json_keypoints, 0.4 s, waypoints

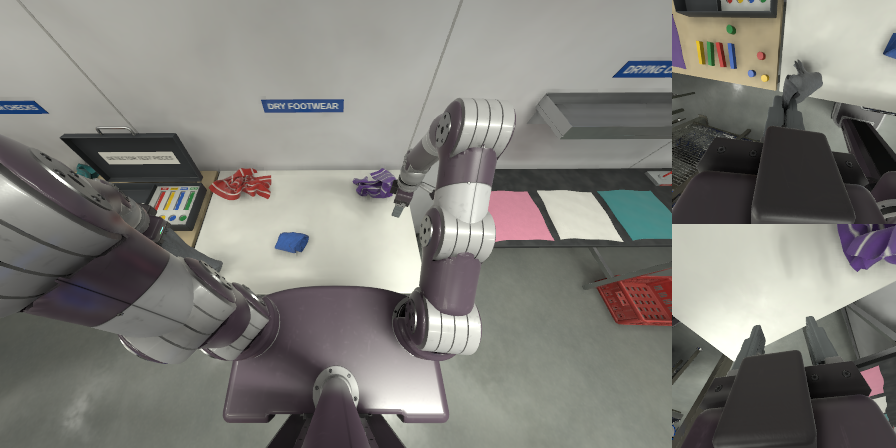R 471 -226 1013, 1 0 -100, 94 -35 1, 60. L 256 443 1193, 21 31 -93, -7 -94 -33, 8. Base. Head 0 60. Camera 9 0 1687, 50 0 -87, 0 -100 0
{"right": {"points": [469.5, -226.3, 1133.0, 433.0, -212.6, 1012.6, 508.2, -240.3, 1013.3]}, "left": {"points": [230.9, 405.8, 1303.9, 255.2, 430.3, 1188.1, 257.2, 456.4, 1197.4]}, "base": [0.0, 0.0, 0.000], "head": [0.000, 1.048]}

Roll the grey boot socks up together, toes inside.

{"right": {"points": [469.3, -225.9, 1133.1, 432.8, -212.2, 1012.8, 508.0, -239.9, 1013.5]}, "left": {"points": [259.6, 373.9, 1276.0, 287.5, 389.6, 1159.5, 284.8, 417.1, 1166.0]}}
